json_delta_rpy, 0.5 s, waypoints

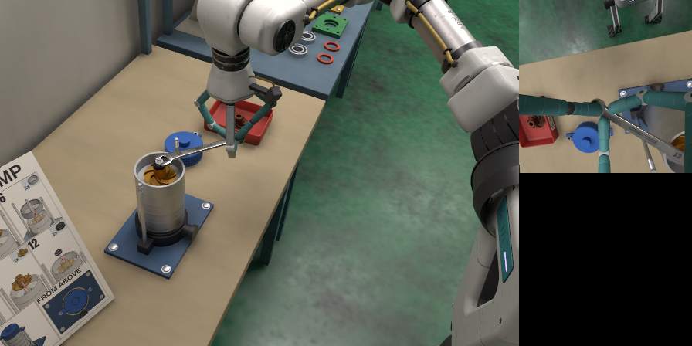R 499 -218 950, -8 -8 -99, 70 71 -11, 10, tips 0 -11 166, 11 4 167, -11 4 167. Base. Camera 328 430 1573, 12 -69 -71, -95 -29 12

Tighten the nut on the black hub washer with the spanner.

{"arm": {"position": {"x": 2.2, "y": 7.5, "z": -1.5}, "rotation": {"roll": 0.0, "pitch": -0.3, "yaw": -1.2}, "grip": 0.00, "thumb": {"thumb_x": 0.0, "thumb_y": -1.3, "thumb_z": 1.0}, "index": {"index_x": -5.5, "index_y": -0.2, "index_z": -3.0}, "middle": {"middle_x": 6.0, "middle_y": -1.0, "middle_z": -3.6}}}
